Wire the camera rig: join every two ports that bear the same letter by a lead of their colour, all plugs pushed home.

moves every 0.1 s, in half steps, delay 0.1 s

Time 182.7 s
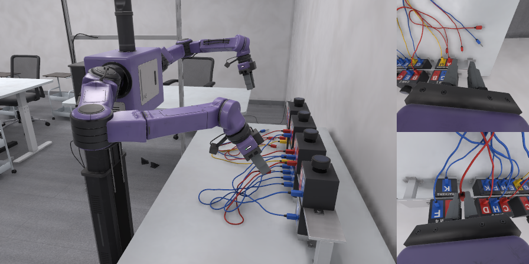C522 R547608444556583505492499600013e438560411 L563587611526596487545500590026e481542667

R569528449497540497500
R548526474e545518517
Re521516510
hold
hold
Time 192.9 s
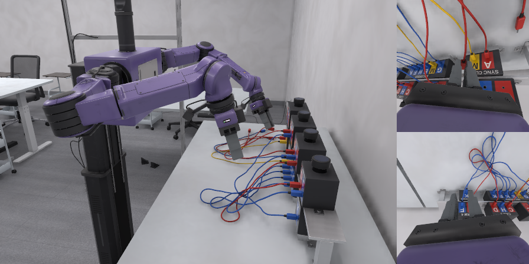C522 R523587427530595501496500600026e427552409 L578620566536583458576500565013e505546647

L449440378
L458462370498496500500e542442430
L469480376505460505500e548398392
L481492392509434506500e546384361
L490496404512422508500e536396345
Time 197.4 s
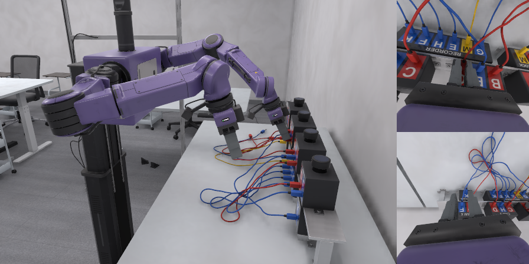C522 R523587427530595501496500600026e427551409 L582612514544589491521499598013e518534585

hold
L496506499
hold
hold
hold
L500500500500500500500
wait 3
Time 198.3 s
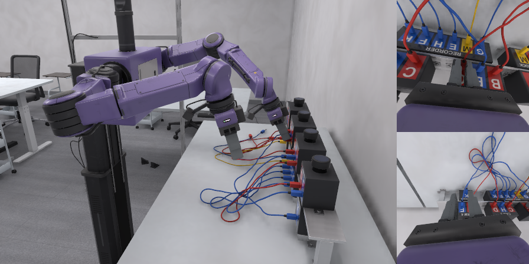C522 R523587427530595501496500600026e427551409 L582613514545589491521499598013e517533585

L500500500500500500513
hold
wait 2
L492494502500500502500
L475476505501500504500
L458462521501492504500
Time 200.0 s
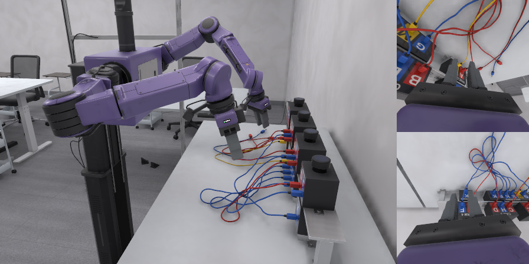C522 R524587426530595501496500600026e427551409 L567614555526595517446500584026e513517604

L497528631499416504500e495500544
L498532633513418495500e494494518
L497538638525418491500e499496494
L493548641530420489500e504506483
L489558641533424491500e514520479
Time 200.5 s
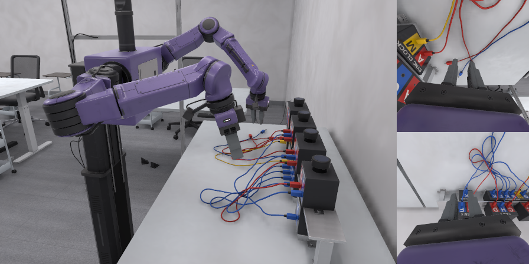C522 R524587427530595501496500600026e427551409 L567619579510596524411498545026e512517612

L486568628529432494500e519532473
L486572599524450497500e522538459
L491564563516466499500e519536453
L495542532e512524463
hold
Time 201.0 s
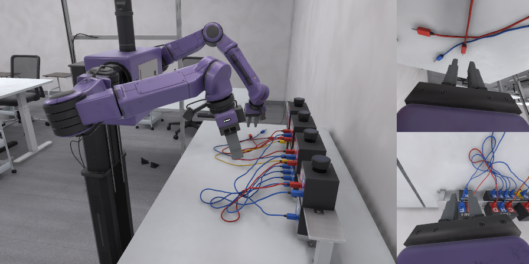C522 R524587427530595501496500600026e427551409 L564634605496589546400498496026e516523606

hold
hold
hold
L498524500e505512485
L498546498e510526471
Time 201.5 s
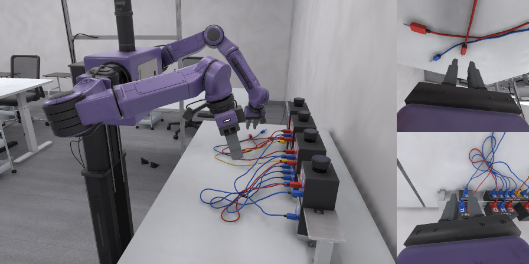C522 R523587427530595501496500600026e427551409 L564636607495588547400498493026e516524604

L498560498500502500500
L499558496
L500540500
L500520500500500498474
L500506500
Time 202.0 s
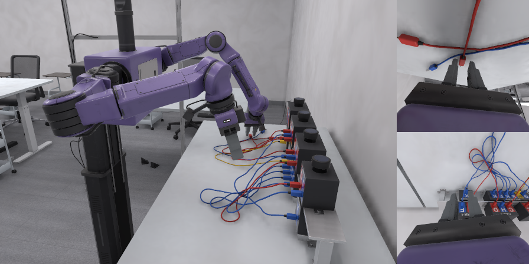C522 R524587426530595501496500600026e427551409 L564646606495588547400498494026e519531599

hold
hold
hold
hold
L500480500498506500500
L502458498494516499500
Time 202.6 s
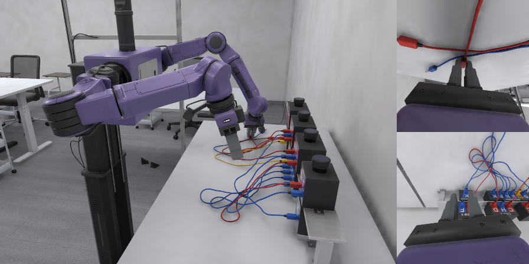C522 R523587427530595501496500600026e427551409 L564646606496588547400499494013e519531599

L507446494488540501500e478438540
L509450492482562502500
L510458490484578503500
L510462490492586502500e472448541
L512464491509586494500e474452503
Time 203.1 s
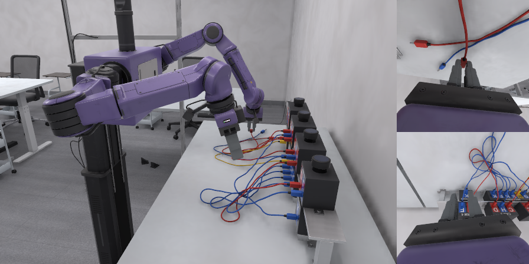C522 R523587426530595501496500600026e427551409 L565639606506591541401499517013e515521606

L514466491521584485500e475452469
L516466488524584480500e474454456
L515466485521586481500e473456471
L513466483513590485500e471460510
L510468481508592490500e472468553
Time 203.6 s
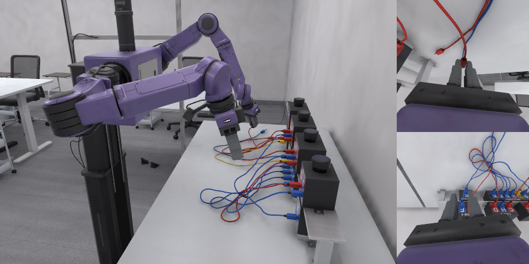C522 R524587426530595501496500600026e427551409 L568631603538586535433500574013e510511603

L508468480502594491500e471478594
L508468478500594492500e468488619
L507466476500594492500e462498631
L505464474500594490500
L502462473498594490500e451522633
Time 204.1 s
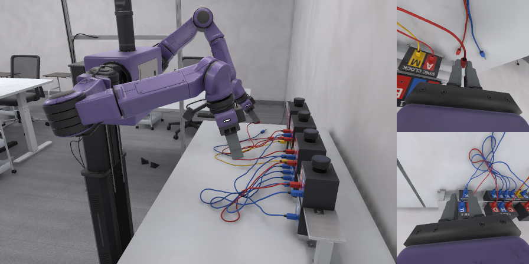C522 R524587427530595501496500600026e427551409 L570624599558582505492500600013e503506619

L504456469496590491500e452522610
L510438451497570495500e464492542
L519424435500542500500
L526432413504510507500
L530454400507486515500
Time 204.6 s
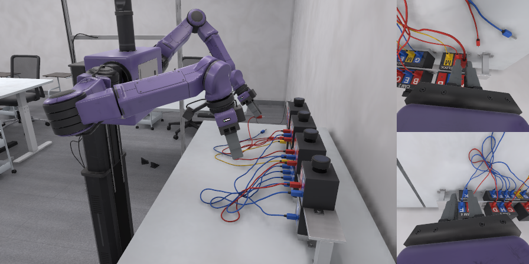C522 R523587427530595501496501600026e427551409 L572614592555579471546501589013e495506635

L536478392510470518500
L545494392508462521500e500494212
L553502395508462519500e487538220
L557514414505470515500e497566294
L557524441
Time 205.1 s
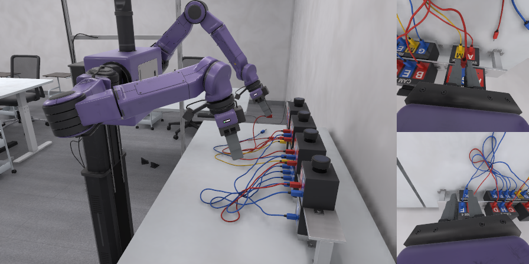C522 R524587426530595501496500600026e427551409 L580608572548586485529501596013e497499586

L542524468
hold
L510506500500500500500
hold
hold
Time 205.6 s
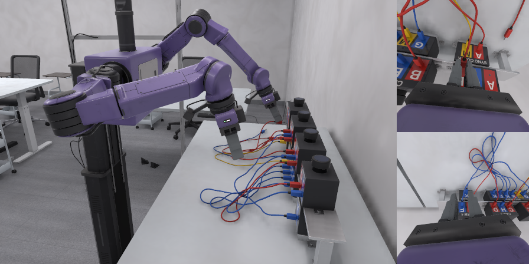C522 R524587427530595501496500600026e427551409 L588612564546588490522500598013e499509570

hold
L502500500
L506500501
L508498500500498500500
L512498497
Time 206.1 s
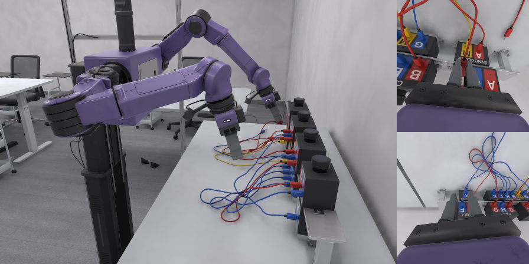C522 R524587426530595501496500600026e427551409 L588612564545589490522500598013e499509570

L513498495
L515498495
L514500497
L514500497
L514500499
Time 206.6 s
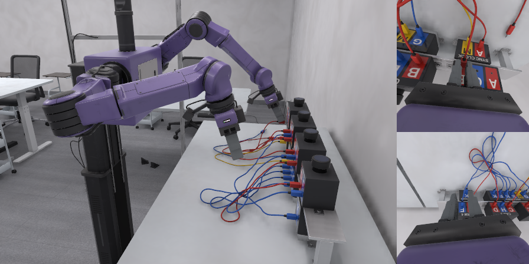C522 R524587426530595501496500600026e427551409 L591612563545589490521500598013e500511568

L516498497
L516498497
L518498496
L520498496
L522498495
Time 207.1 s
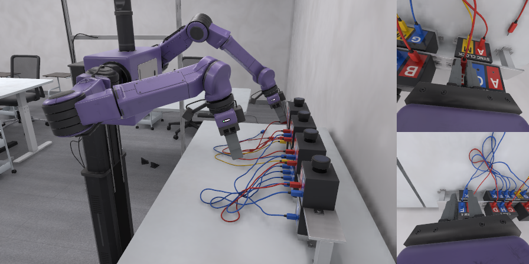C522 R523587427530595501496500600026e427551409 L593612563545589490521500598013e501513568

L523498495
L527498494
L530500496
L532500495
L536500494
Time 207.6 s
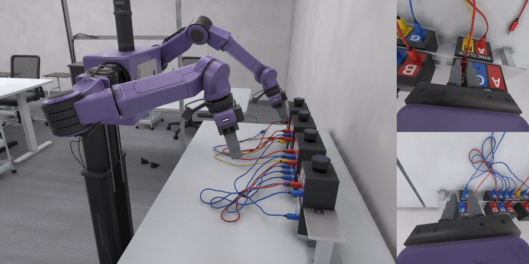C522 R523587427530595501496500600026e427551409 L594612562543590491521500598013e502516567

L540500494
L510508498500500502500
L510508498500500500500
hold
hold
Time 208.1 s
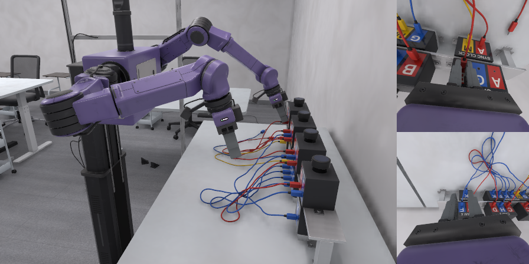C522 R523586427530595501496500600026e427551409 L594612562542590491521500598013e502517566

hold
hold
hold
L504508499
L498508500
hold
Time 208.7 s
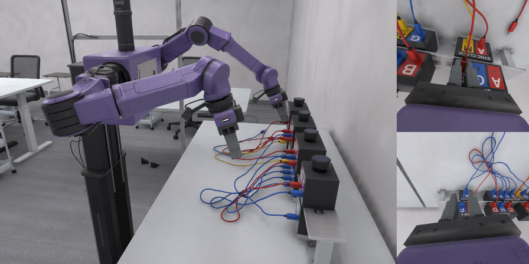C522 R523587427530595501496500600026e427551409 L594612562542590491521500598013e502516566

hold
R502500502
hold
hold
hold
L502500500500500500500
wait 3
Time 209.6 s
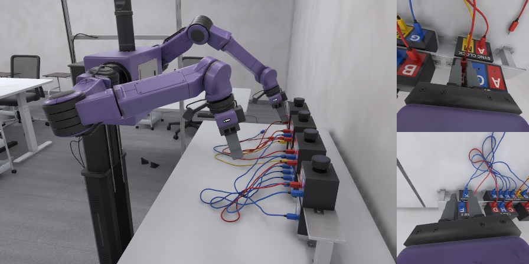C522 R524587427530595501496500600026e427551409 L594612562543590491521500598013e501515566

L500500500
hold
hold
hold
L500500500500500500513
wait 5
L495496503
L479478507500500502500e486470513
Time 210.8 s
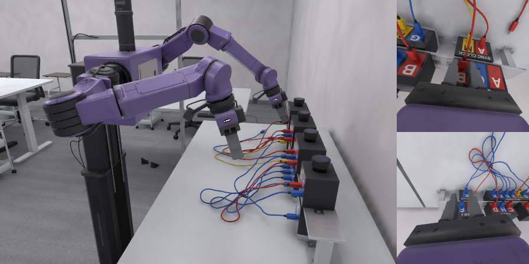C522 R524587427530595501496500600026e427551409 L594612562543590491521500598026e501515566

L459456517501502504500e473442528
L440434545501506506500e461418549
L427424579502512508500
L423424608503518512500
L423430627503522514500e452426574
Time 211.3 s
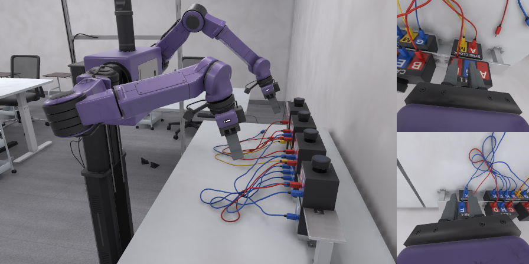C522 R524587426530595501496500600026e427551409 L585602571541591490525500597026e496504573

L426434634503522516500e454444555
L427436638503522516500e457456538
L429436636505522515500e460466525
L432442631505520513500e470476513
L442468613504516509500e487490505
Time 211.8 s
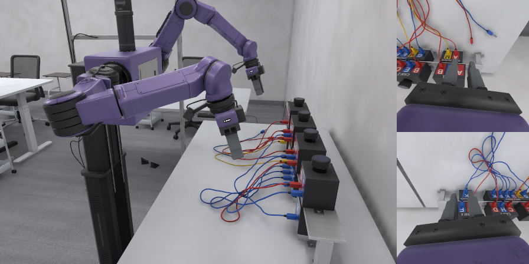C522 R524587427530595501496500600026e427551409 L570588597530595487539500592026e486491584

L455494585502510508500e500500502
L474510551e508504500
L489510525
hold
hold
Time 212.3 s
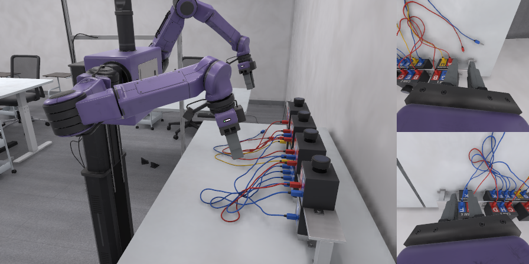C522 R524587427530595501496500600026e427551409 L563587611525596486545501589026e485490585

hold
hold
B495500500
B482500500
L496498501 B465500499
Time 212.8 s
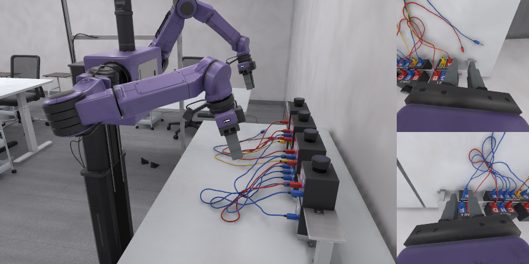C522 R523587427530596501496500600026e426551409 L562587611525596487545501590026e485491585

B454500499
B451500499
B458500499
B472500499
B489500500
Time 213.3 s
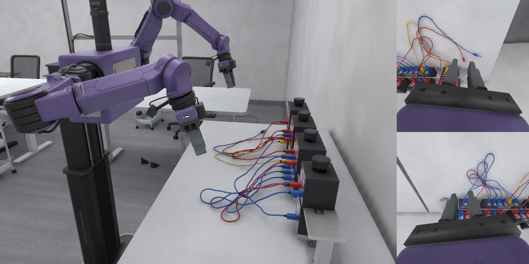C522 R498586432531595501496501600026e405551413 L538585616526596486545501589026e464490590

hold
hold
hold
hold
hold
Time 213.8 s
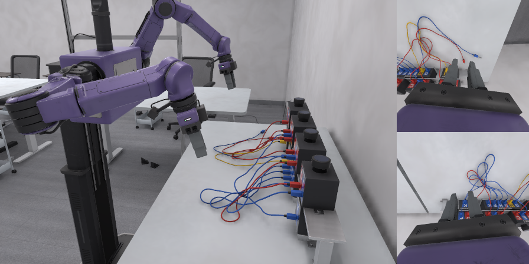C522 R500587431530596501496500600026e402551414 L540587616525596486545501589026e462491590

hold
hold
hold
hold
hold
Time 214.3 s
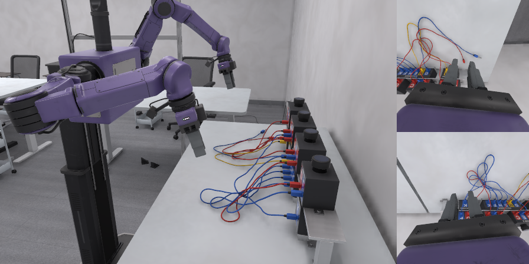C522 R500587431530595501496500600026e402551414 L539587616525596486545501589026e461490590

hold
hold
L516522488496504493500
L531544475490508484500
L546564459486512472500
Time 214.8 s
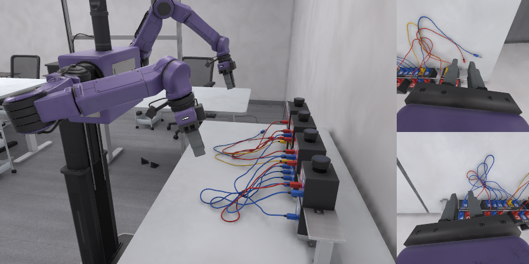C522 R499587432530595501496500600026e402551414 L540588615527595485546501589026e462491591

L555568451482510465500e532508593
L561562442481504461500e529510616
L561552440483496459500
L552532446488488464500
L537520455492482471500
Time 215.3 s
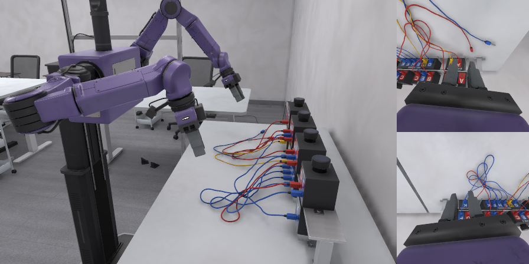C522 R499587432530595501496500600026e402551414 L552601604548584473549500587026e468493609

L529504465495478478500e496568691
L515482483497472486500e484554653
L503458503501466496500e472514571
L487448523503470505500e460472505
L468448533505476513500e452466504
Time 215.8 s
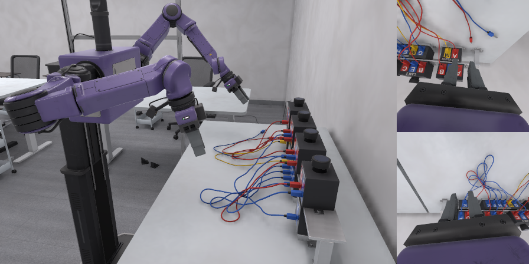C522 R499587432530595501496500600026e402551414 L556599600561577482533497595026e467501638

L458452542504486520500e443486541
L446454555503494522500e434512582
L438462563502502526500e431498558
L438476552500506527500e444462488
L454480541e463432414
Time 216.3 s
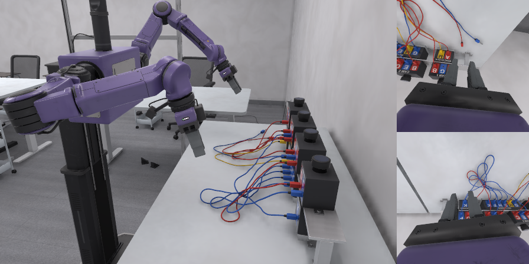C522 R499587432530595501496500600026e402551414 L546589610551585488526498597026e455498646

L471480529500504510500e478430388
L485478524e484446399
L492484518e490470435
L497492515500500500500e495486466
Le499496486
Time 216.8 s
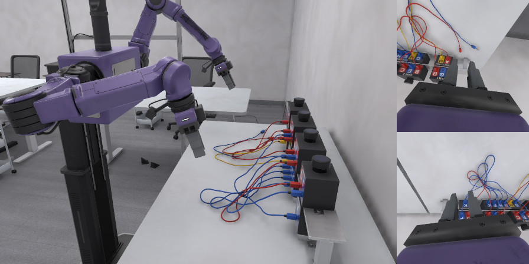C522 R499587431530595501496500600026e402551414 L540586615545588487528500596026e450487630

hold
L500500500
hold
hold
L498502498
